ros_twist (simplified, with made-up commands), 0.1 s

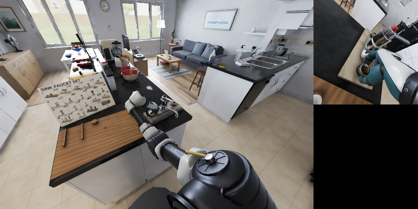R 528 -433 54, 0 0 -100, -18 -98 0, 47, tips 14 15 125, 24 78 125, 6 78 125, -10 41 64, -21 39 58. Base. Head -42 38. Camera 58 -62 624, 58 -52 -63, -67 -74 0

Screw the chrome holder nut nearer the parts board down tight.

twist: {linear: {x: 0.008, y: 0.004, z: 0.001}, angular: {x: 0.02, y: 0.02, z: 0.02}}
gripper: {position: 0.047}
thumb: {thumb_x: 0.000, thumb_y: 0.000, thumb_z: 0.000}
index: {index_x: 0.000, index_y: 0.000, index_z: 0.000}
middle: {middle_x: 0.000, middle_y: 0.000, middle_z: 0.000}
ring: {ring_x: 0.001, ring_y: 0.002, ring_z: 0.012}
little: {little_x: 0.001, little_y: 0.001, little_z: 0.012}
cmd_vel: {linear: {x: 0.000, y: 0.000}, angular: {z: 0.00}}
head: {pan: 0.00, tilt: 0.00}
